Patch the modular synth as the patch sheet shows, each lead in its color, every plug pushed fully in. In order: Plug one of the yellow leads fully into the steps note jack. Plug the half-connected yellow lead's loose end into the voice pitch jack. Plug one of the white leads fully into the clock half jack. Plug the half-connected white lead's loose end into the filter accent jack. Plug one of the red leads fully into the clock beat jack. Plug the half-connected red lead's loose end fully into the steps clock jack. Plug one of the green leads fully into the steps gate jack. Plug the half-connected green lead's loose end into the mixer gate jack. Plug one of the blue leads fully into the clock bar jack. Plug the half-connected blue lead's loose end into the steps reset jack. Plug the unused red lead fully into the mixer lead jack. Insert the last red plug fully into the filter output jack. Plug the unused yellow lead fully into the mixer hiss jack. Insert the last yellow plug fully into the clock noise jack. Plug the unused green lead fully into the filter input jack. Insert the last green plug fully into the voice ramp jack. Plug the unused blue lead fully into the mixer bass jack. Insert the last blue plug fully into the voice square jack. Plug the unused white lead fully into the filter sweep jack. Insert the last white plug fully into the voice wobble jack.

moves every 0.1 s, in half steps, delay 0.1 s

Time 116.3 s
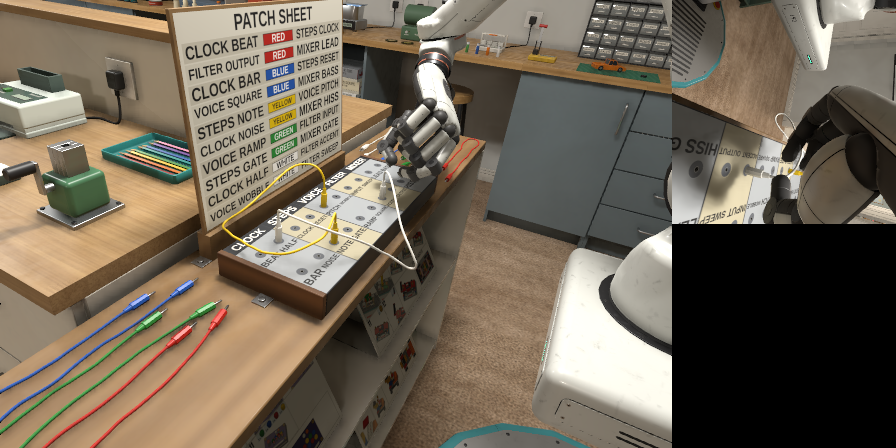C531 R530578434437573473548509413008t524546655i525588657m509561605r486558594l470556584e589470398

R463428438514480483500
R455444424513476479500
R452450416515474478500
R455454413515474478500
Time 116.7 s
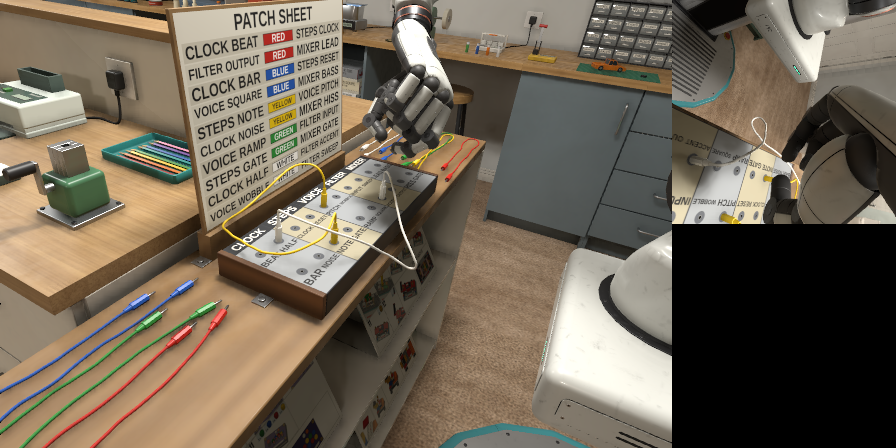C531 R523566421450583474561511422008t524546655i525588657m509561605r486558594l470556584e588465386

R454458414516474479500
R452466418517474481500
R444474418519474482500
R441484421519476482500
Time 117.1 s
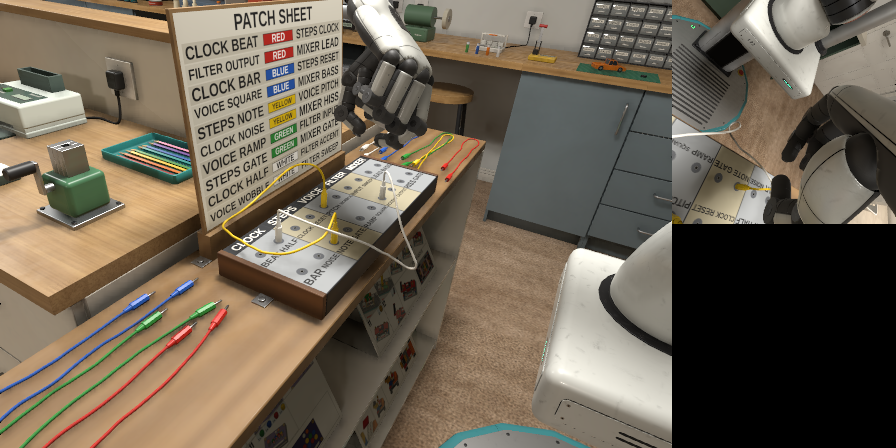C531 R514558403470593479577511437008t524546655i525588657m509561605r486558594l470556584e584462375

R436492422520478483500
R432496421521478485500
R427498421526480486500
R424500424528484492500
